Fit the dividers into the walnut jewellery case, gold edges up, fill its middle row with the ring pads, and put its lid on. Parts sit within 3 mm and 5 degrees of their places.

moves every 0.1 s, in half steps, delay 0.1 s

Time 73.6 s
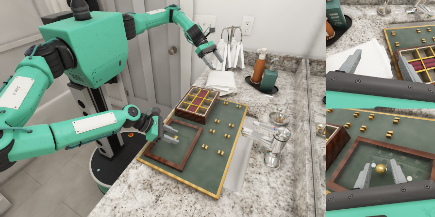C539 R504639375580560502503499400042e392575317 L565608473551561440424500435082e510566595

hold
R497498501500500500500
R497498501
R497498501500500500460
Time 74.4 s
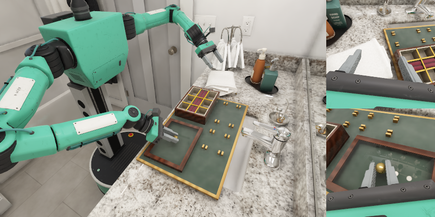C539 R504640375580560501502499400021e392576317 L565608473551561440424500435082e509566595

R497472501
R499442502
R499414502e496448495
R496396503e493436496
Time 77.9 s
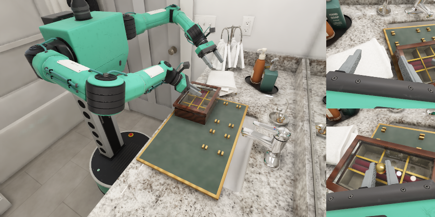C539 R535625433580560499500499400021e454565352 L565608473551561439424500436082e509566595

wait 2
R497498496
R498502495
R498504495
R496504498
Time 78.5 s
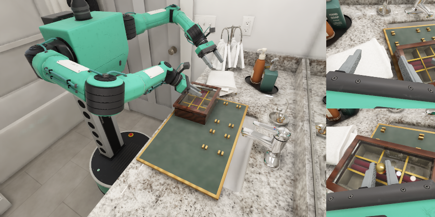C539 R535626432580560499500499400021e454565351 L565608473551561439424500436082e509566595

R496504500
R496506500
R498508499
R498508499
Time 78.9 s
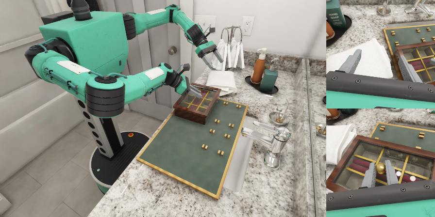C539 R535628432580560499500499400021e454567351 L565608473551561439423500436082e509566595

R496506500
R496504500
hold
hold
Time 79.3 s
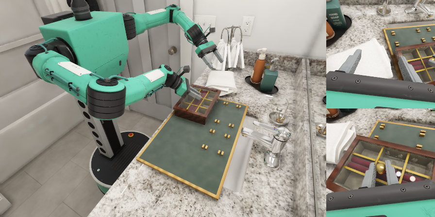C539 R535630432580560500500499400021e454568351 L565608473551561439424500436082e509566595

R496498498500500500521
hold
hold
hold
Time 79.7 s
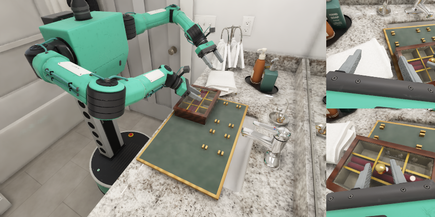C539 R535630432580560499500499400042e454568351 L565608473551561439424500436082e509566595

R498500499
hold
hold
hold
R494468499e499476497
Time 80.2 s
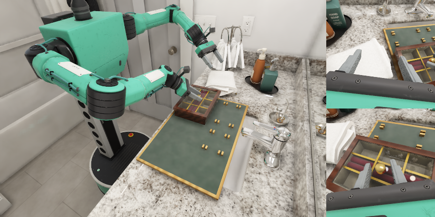C539 R536630432580560499500499400042e454569351 L565608473551561439424500436082e509566595

R487438495e493456492
R470422489e482448482
R454420481e469446468
R440424472e457448460
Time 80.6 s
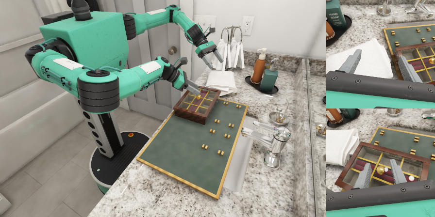C539 R531617430580560499500499400042e452561349 L565608473551561439423500436082e509566595

R433432468e454454463
R438446473e456464467
R450460479e463472472
R471478487
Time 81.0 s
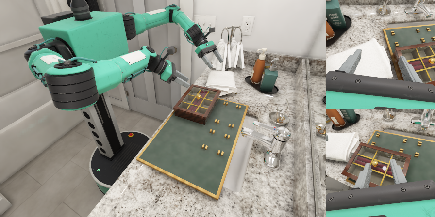C539 R518604424580560500500499400042e442550340 L565608473551561439423500436082e509566595

hold
R498500499
hold
hold
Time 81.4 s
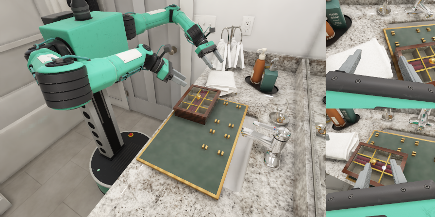C539 R516602423580560499500498400042e439548339 L565608473551561439424500436082e509566595

hold
hold
R496500498
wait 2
R496498500
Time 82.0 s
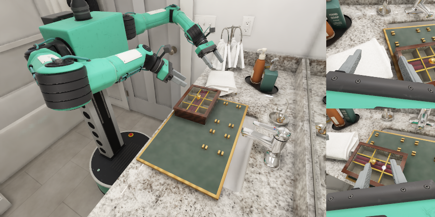C539 R516603423580560499500498400042e439548338 L565608473551561439424500436082e509566595

hold
hold
hold
hold
hold
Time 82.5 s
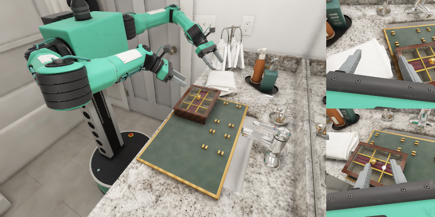C539 R516603423580560499500498400042e439548338 L565608473551561439424500436082e509566595

hold
hold
hold
hold
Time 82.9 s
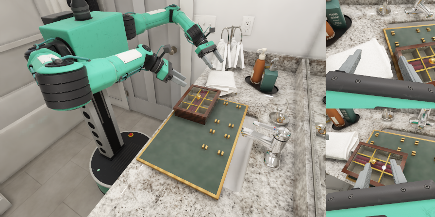C539 R516603423580560499500498400042e439548338 L565608473551561439424500436082e509566595

done
